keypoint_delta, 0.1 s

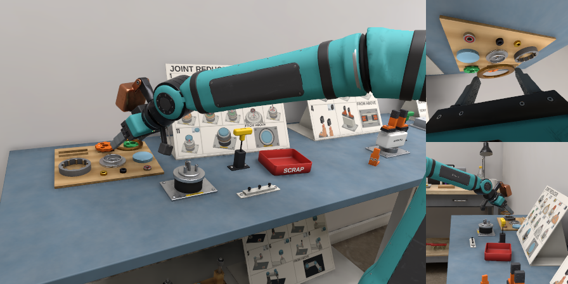R -196 313 755, -60 66 44, -60 0 -80, 76. Camera 1258, 3 37 93, 100 -8 0

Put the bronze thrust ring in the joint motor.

R562486475498501492507501510
